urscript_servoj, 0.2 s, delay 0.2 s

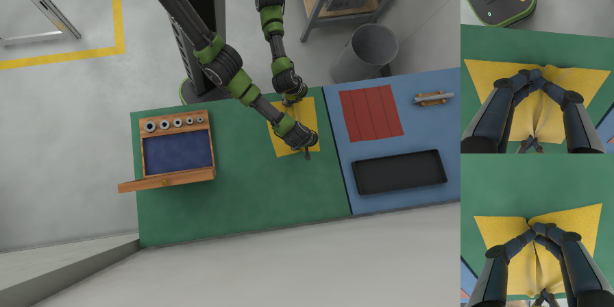R joints -20 36 38 37 -50 117, 650 38 19, 0 0 -100, -43 -90 0, 0, tips 0 -11 145, 12 2 145, -12 2 147. L joints -24 1 89 -40 -90 -92, 467 124 19, 0 0 -100, 43 90 0, 0, tips 0 3 143, 12 -2 146, -12 -2 146. Torso joints 758. Base. Camera 698 -356 1111, -16 11 -98, 55 83 0
servoj([-0.3442, 0.6362, 0.6633, 0.6405, -0.8722, 2.0468]) # right
rq_move(255) # right
set_thumb([0.000, -0.011, 0.145]) # right
set_index([0.012, 0.002, 0.145]) # right
set_middle([-0.012, 0.002, 0.147]) # right
servoj([-0.4242, 0.0245, 1.5615, -0.6962, -1.5677, -1.6008]) # left
rq_move(255) # left
set_thumb([0.000, 0.003, 0.143]) # left
set_index([0.012, -0.002, 0.146]) # left
set_middle([-0.012, -0.002, 0.146]) # left
set_torso([0.758])
set_base([0.000, 0.000, 0.0000])

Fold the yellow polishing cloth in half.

servoj([-0.3435, 0.6238, 0.7031, 0.6264, -0.8945, 2.0671]) # right
set_thumb([0.000, 0.017, 0.127]) # right
set_index([0.012, -0.019, 0.133]) # right
set_middle([-0.012, -0.022, 0.132]) # right
servoj([-0.4250, 0.0211, 1.5819, -0.6966, -1.5814, -1.6108]) # left
set_thumb([0.000, -0.021, 0.127]) # left
set_index([0.012, 0.019, 0.134]) # left
set_middle([-0.012, 0.020, 0.133]) # left
set_base([0.000, 0.000, -0.0001])
